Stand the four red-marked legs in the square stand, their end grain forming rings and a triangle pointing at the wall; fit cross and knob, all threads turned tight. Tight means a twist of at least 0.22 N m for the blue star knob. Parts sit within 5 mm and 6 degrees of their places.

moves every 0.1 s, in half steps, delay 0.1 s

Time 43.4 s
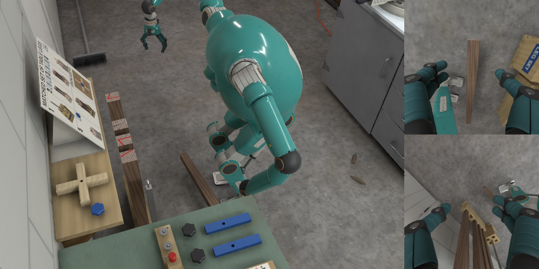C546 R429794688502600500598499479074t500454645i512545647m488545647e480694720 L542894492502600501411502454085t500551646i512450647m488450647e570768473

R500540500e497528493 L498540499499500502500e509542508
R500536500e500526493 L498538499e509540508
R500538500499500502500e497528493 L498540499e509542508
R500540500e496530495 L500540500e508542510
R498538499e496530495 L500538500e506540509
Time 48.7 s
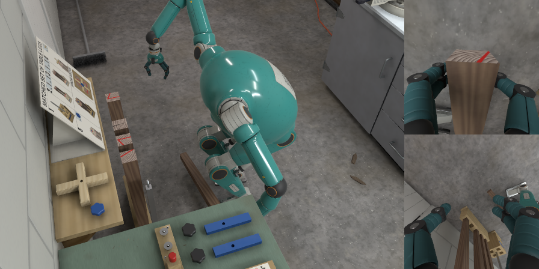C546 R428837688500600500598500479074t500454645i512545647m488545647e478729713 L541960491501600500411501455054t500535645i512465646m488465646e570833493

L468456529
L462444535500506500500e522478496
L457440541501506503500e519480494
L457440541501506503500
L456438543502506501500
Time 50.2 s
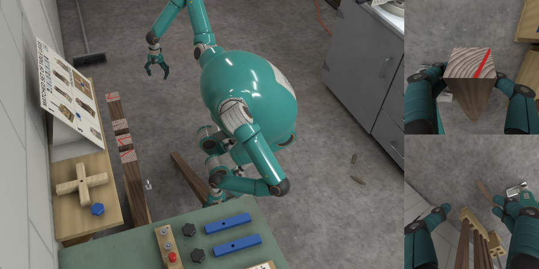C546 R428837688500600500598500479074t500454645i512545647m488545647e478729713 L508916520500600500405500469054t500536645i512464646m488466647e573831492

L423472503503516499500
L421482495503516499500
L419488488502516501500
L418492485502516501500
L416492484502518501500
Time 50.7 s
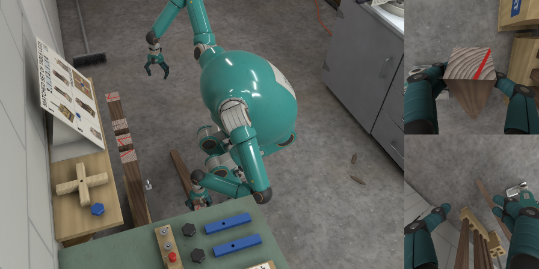C546 R428837688500600500598500479074t500454645i512545647m488545647e478729713 L487911519500600499402500481054t500535645i512464646m488466647e555839489

L418492482502516501500
L422492483503516499500
L424492484502516501500
L429492483500514500500
L445492484500510500500
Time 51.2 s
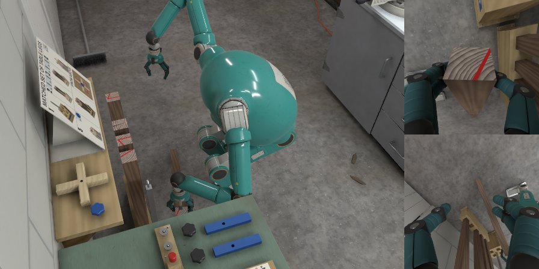C546 R428837688500600500598500479074t500454645i512545647m488545647e478729713 L465910516501600500400501495054t500536645i512464646m488466647e534842486

L462490488499506502500
L483492493
L495494497502502501500
hold
hold
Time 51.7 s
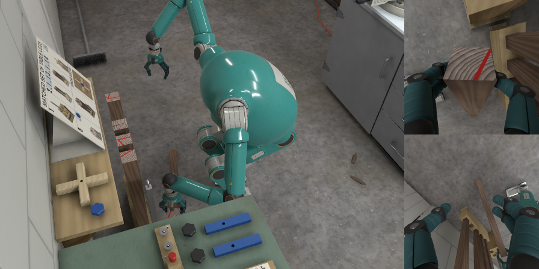C546 R428837688500600500598500479074t500454645i512545647m488545647e478729713 L458910514501600500400501499054t500536645i512464646m488466647e526843485

hold
R500494500 L498490499
R500486500e504492505 L498480499e497478491
R500478500e503486509 L498470499e496464488
R502472501e502480511 L499464497e498456492
R502466501e504474512 L500460500e499452494
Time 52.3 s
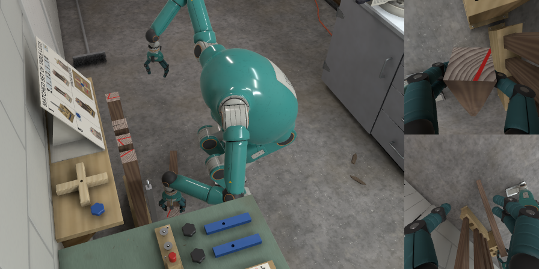C546 R428833687500600500598500479074t500454645i512545647m488545647e479727714 L458906514501600500400501499054t500535645i512464646m488465647e525839484

R500456500e505468511 L498452499e499448494
R500450500e509464508 L498444499499500502500e498446492
R500450500502500501500e510464507 L499444497e500448490
R500458500e507468507 L498450499e500452493
R500462500e504470508 L498456499e501456496
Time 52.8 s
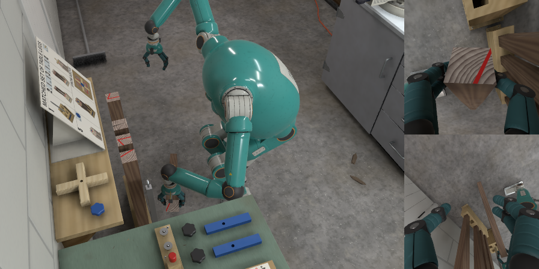C546 R428820687499600500598501479074t500454645i512545647m488545647e481718717 L458893514500600499400500499054t500535645i512464646m488465647e525825483

R499460502e504470508 L498454499e502456497
R500460500e504470508 L500452500e502454497
R500462500e503470507 L500456500e502454497
R500460500e504468505 L498456499502500501500e501454496
R500462500e505470506 L498454499e502456497
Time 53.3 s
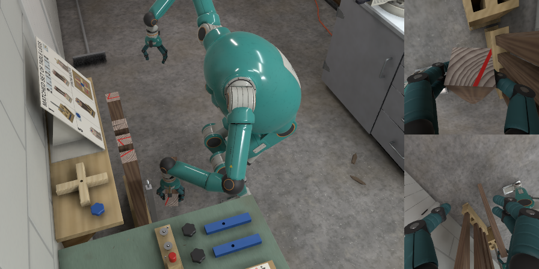C546 R428809688499600500598501479074t500454645i512545647m488545647e482710719 L458882514500600499400500499054t500535645i512464646m488465647e524814482

R500460500e505470506 L499452497e502456494
R500464500e504470505 L500458500e502458497
R500460500e504468505 L498456499e501456496
R500460500e505470506 L498454499e501456496
R500462500499500502500e505470506 L499452497e501456496
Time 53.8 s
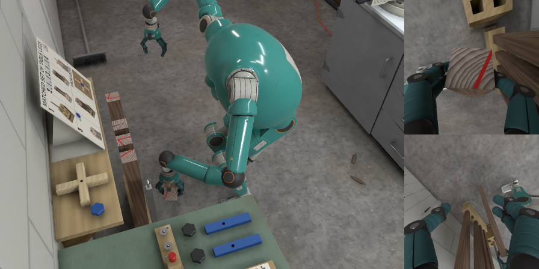C546 R428798687499600500598501479074t500454645i512545647m488545647e483702720 L457871514500600500400500499054t500535645i512464646m488465647e524802482

R502460501e505468506 L500452500e502456497
R502458501e503468507 L498452499e502454497
R500458500e503470507 L498452499e501452496
R500458500e503470507 L500452500e502452494
R499456502e503468507 L499450497501500503500t500467489m500528491e502450497
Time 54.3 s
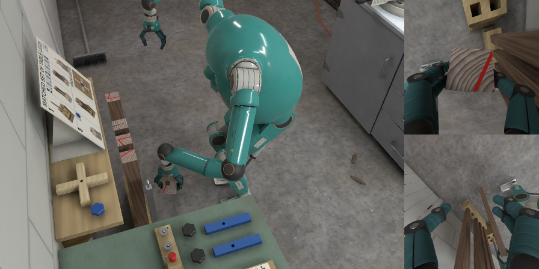C546 R428787687499600500598501479074t500454645i512545647m488545647e484693722 L457860514500600500400500499054t500535645i512464646m488465647e523790482

R500458500e502472508 L499452497e504450498
R500456500e503472509 L498450499e501450498
R502460501e503474509 L499452502e500452500
R500460500e502476511 L498452499e502450501
R500462500e504480512 L500454500e502448501
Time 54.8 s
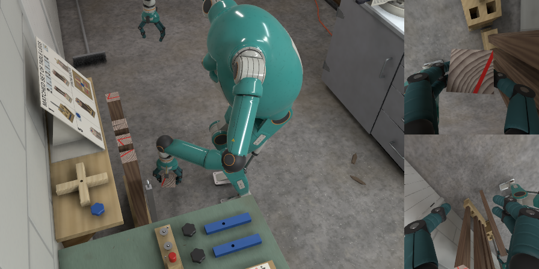C546 R428775687499600500598501479074t500454645i512545647m488545647e485685724 L457848513499600499400499499054t500535645i512465646m488465647e523777482

R502460501e505482513 L500454500e502446501
R502462501e504486515 L503456499e502446504
R500466500e501494516 L503460499e504448508
R503478499e500504514 L504470501e503452509
R502488501501500498500e500508510 L506482502501500498500e501466506
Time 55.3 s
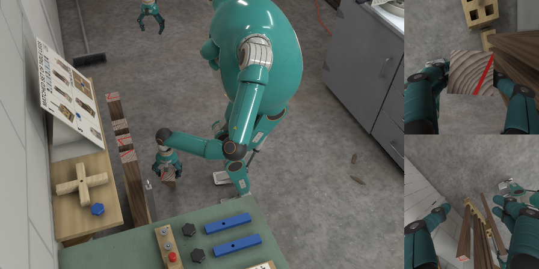C546 R428765687498600500598501479074t500454645i512545647m488545647e486681728 L457838513499600500400499499054t500535645i512465646m488465647e524763483

Re498510506 L508490503e501484503
R503502499 L508498503501500498500e501496498
R500498500500500500500
hold
hold
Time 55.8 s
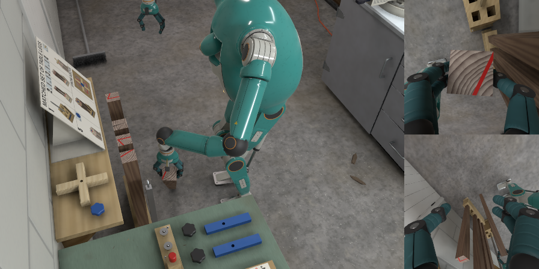C546 R428765687500600500598500479074t500454645i512545647m488545647e486683729 L458837513500600499400500499054t500535645i512465646m488465647e524758484

hold
L496486519
L491476538
L488466557503502499500
L485458572
L481454584
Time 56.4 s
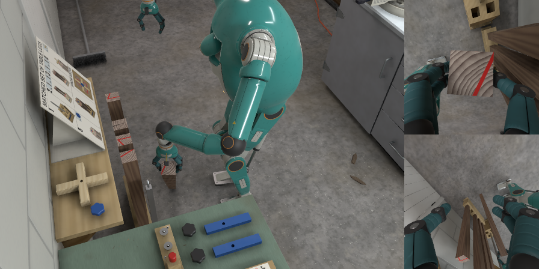C546 R428765688500600500598500479074t500454645i512545647m488545647e486683729 L457833520500600499400500499053t500535645i512465646m488465647e522759486

L480454590503502499500
L480454593504502501500
L480458593504500501500
L480460593504500501500
L480466593507500500500
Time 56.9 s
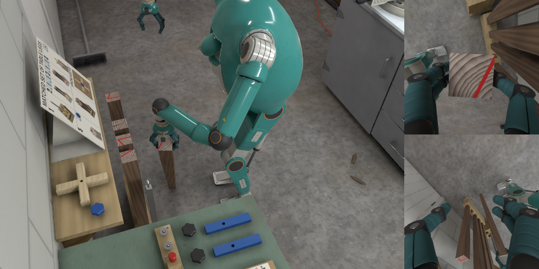C546 R428764688500600500598500479074t500454645i512545647m488545647e486683729 L453822544500600501400500499053t500536645i512465646m488465647e510762496

L480468593507500500500
L482470594506500502500
L479472595508500503500e451492551
L479474595508500503500e449488553
L479476595508500503500
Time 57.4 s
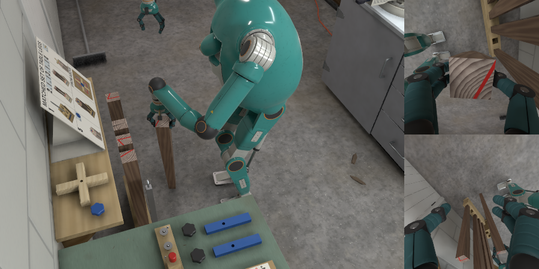C546 R428764688500600500598500479074t500454645i512545647m488545647e486683729 L448815570501600506400501499053t500536645i512465646m488465647e497763511

L479478595508500503500
L481482596
L481482596505500503500
L480484593
L480488586
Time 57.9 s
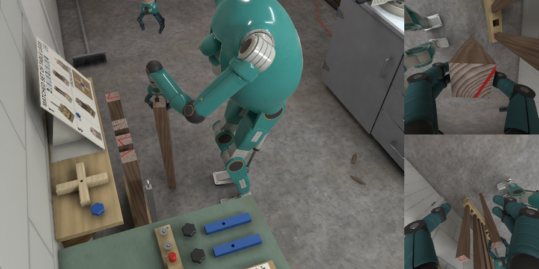C546 R428764688500600500598500479074t500454645i512545647m488545647e486683729 L443811596501599510400501500053t500536645i512465646m488465647e487760531

L487490561496500502500
L493490532489500502500
L498488511486500503500
L501488503489500502500
hold
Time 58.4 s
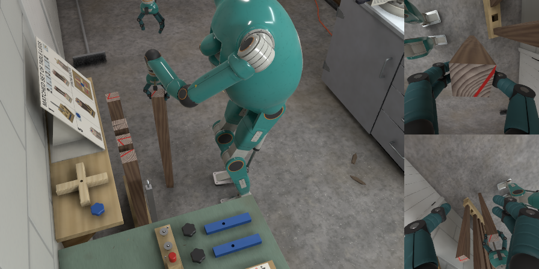C546 R428764688500600500598500479074t500454645i512545647m488545647e486683729 L440811610501600503400501499053t500536645i512465647m488465647e482755546

hold
L500482500e491488496
L500466500e481478492
L500446500e473470489
L501434498e475470488
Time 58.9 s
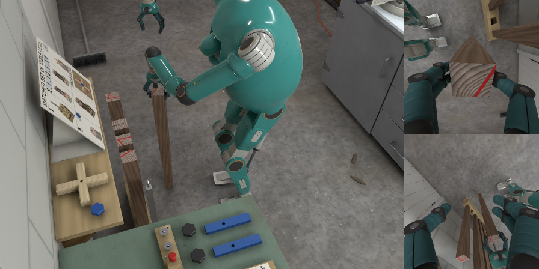C546 R428764688500600500598500479074t500454645i512545647m488545647e486683729 L440808610500600501400500499053t500536645i512465647m488465647e480752546

L501424491e470462480
L502426482500502500500e470460472
L504432476500504500500e470456465
L505434472500506500500e468446459
L506436466500506500500e469438453
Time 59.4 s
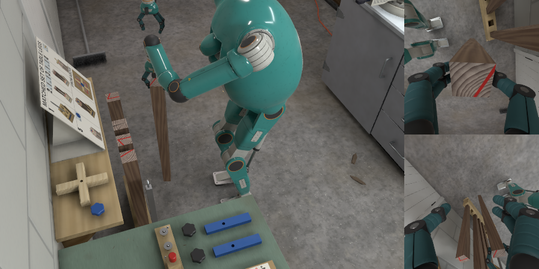C546 R428764688500600500598500479074t500454645i512545647m488545647e486683729 L441791607500600501400500501053t500536645i512465647m488465647e473743539

L509438458500508500500e474436446
L513442446500508500500e481434436
L515446435498508499500e491444431
L517448425498510499500e505458426
L520450417500512500500e511450416
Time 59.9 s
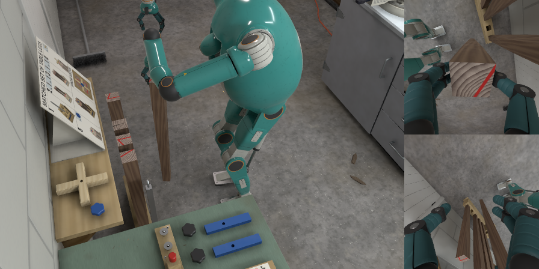C546 R428764688500600500598500479074t500454645i512545647m488545647e486683729 L443776593499600501400499508053t500536645i512465647m488465647e467727523

L523452409500512500500e520450410
L528452405500512500500e532462410
L532456400501512498500e543470408
L536460398498514499500e554470411
L539462393498516499500e564470410
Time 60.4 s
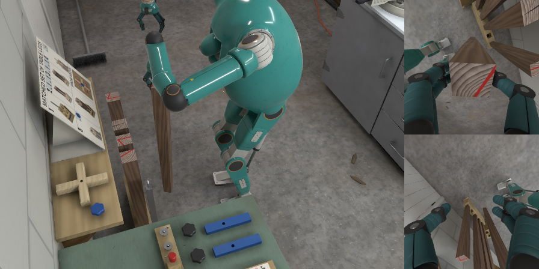C546 R428764688500600500598500479074t500454645i512545647m488545647e486683729 L450765568500600501402499520053t500536645i512465647m488465647e474717497

L539462389500516500500e578466410
L542468386500516500500e591464412
L541466383500516500500e603454420
L542470381498516499500e612452429
L542472381498516499500e619444439
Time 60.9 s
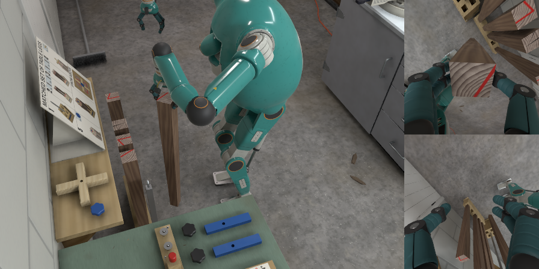C546 R428764687500600500598500479074t500454645i512545647m488545647e486683729 L461758537500600501406499535053t500536645i512465647m488465647e498708472

L542476386500518500500e620442456
L541476387499518502500
L537476389499518502500
L533478392500518500500
L527480393500518500500
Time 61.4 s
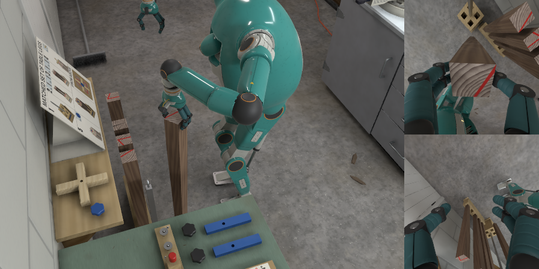C546 R428764687500600500598500479074t500454645i512545647m488545647e486683729 L471753505500600501413500550053t500536645i512465647m488465647e531692460

L523482395499520502500
L517484398497520501500
L509486402497518501500
L499488405499518502500
L493488411499518502500
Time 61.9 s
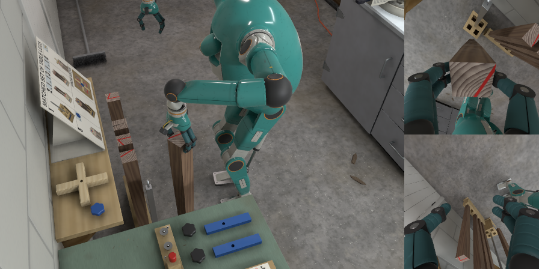C546 R428764688500600500598500479074t500454645i512545647m488545647e486683729 L476751476501600501424500565053t500536645i512465647m488466647e548678462

L484490417499520502500
L476492425499520502500
L464494432499518502500
L452494438499518502500
L444496447499518502500
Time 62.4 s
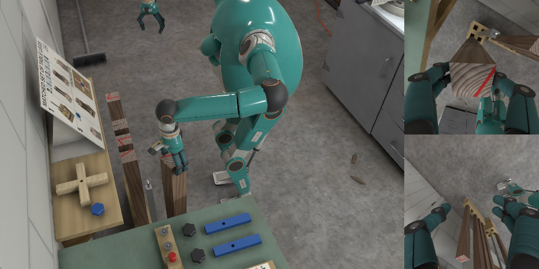C546 R428764687500600500598500479074t500454645i512545647m488545647e486683729 L470751453500600501436499577053t500536645i512465647m488466647e544684461

L437496457499518502500e430546496
L434498469500520500500e427534504
L435498482497520501500
L440500493497518501500
L447500500499518502500
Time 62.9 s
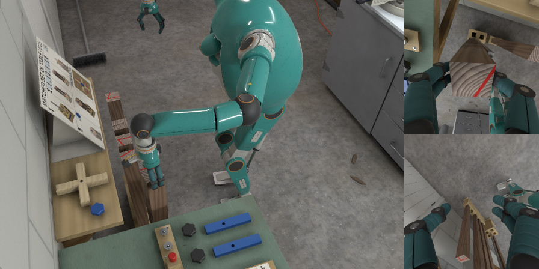C546 R428764687500600500598500479074t500454645i512545647m488545647e486683729 L453753442501600501452500587053t500536645i512465647m488466647e525696460

L453500504499518502500
L461500507499516502500
L468498505499512502500
L473496504500510500500
L486494503
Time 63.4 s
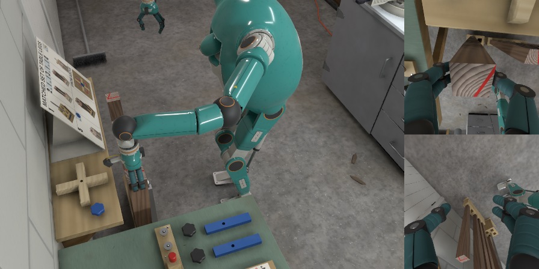C546 R428764687500600500598500479074t500454645i512545647m488545647e486683729 L441755443500600500465500594053t500536645i512465647m488466647e512701464

L496490502
hold
L501490503499500502500
hold
hold
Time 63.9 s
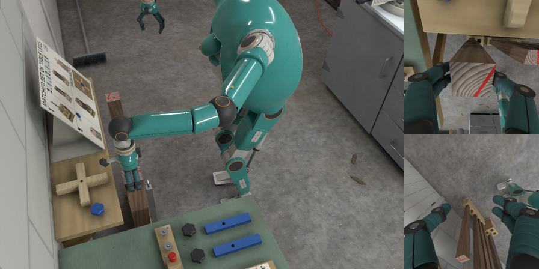C546 R428764687500600500598500479074t500454645i512545647m488545647e486683729 L439756443500600500468500595053t500536645i512465647m488466647e510701465

hold
hold
hold
L502488501
hold
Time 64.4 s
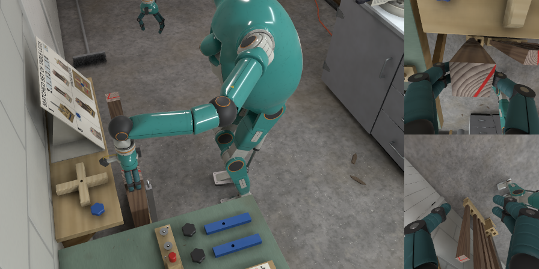C546 R428764687500600500598500479074t500454645i512545647m488545647e486683729 L439756443500600500468500595053t500536645i512465647m488466647e510701465

hold
hold
hold
hold
hold
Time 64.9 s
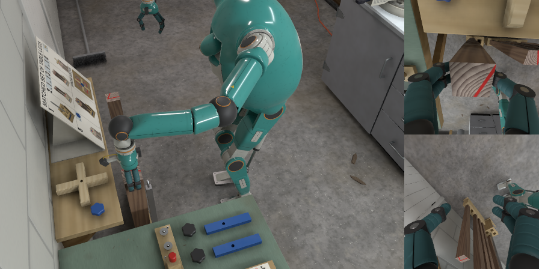C546 R428764687500600500598500479074t500454645i512545647m488545647e486683729 L439756443500600500468500595053t500536645i512465647m488466647e510701465

hold
hold
hold
L504490501
L508490498
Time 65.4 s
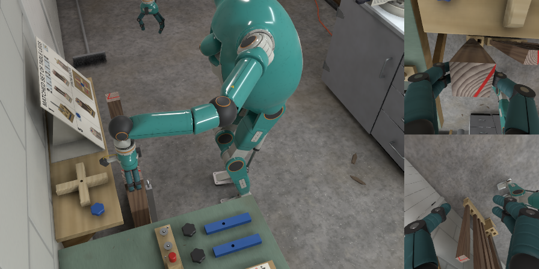C546 R428764687500600500598500479074t500454645i512545647m488545647e486683729 L439756443500600500468500595053t500536645i512465647m488466647e510701465

L508492496
L502492497500502500500
L501498498
L501502498
L506504502
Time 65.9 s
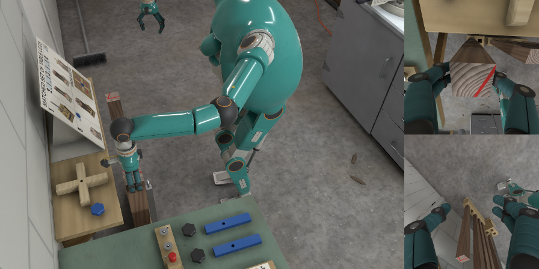C546 R428764687500600500598500479074t500454645i512545647m488545647e486683729 L440756442500600500468500595053t500536645i512465647m488466647e511701465

L511504505
L511504505
L508502503
L503498502
hold
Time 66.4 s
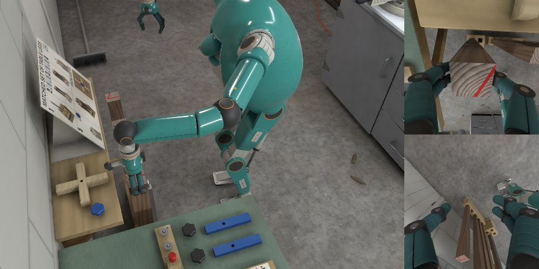C546 R428764687500600500598500479074t500454645i512545647m488545647e486683729 L442760442500600500468500595053t500536645i512465647m488466647e513702464

hold
hold
L495506504
L491524506
L490544508
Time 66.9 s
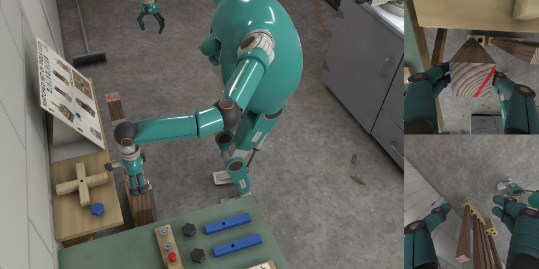C546 R428764687500600500598500479074t500454645i512545647m488545647e486683729 L442762442500600500468500595053t500536645i512465647m488466647e513703464

L491552506
L494558505
L498558503
L499554502
L502550501
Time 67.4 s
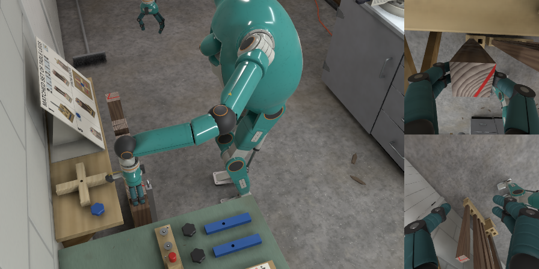C546 R428764687500600500598500479074t500454645i512545647m488545647e486683729 L439779444501600500469500595053t500536645i512465647m488466647e510711466

L502534501
L502518501
L500502500
hold
hold
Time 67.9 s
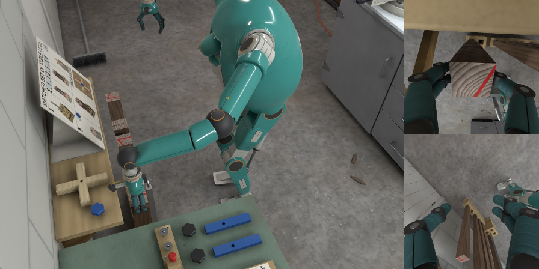C546 R428764687500600500598500479074t500454645i512545647m488545647e486683729 L440789443500600500468500595053t500536645i512465647m488466647e509716467

R504500491500504500500 L501500503500500500500t500474494i500521495m500522494
R505498479500510500500 L499500502500498500500t500491499i500507499m500508499
R506496466500516500500 Lt500501500i500499500m500499500
R508496452500520500500 Lt500502500i500498500m500498500
R512496440500524500500 L502500501t500503500i500497500m500497500
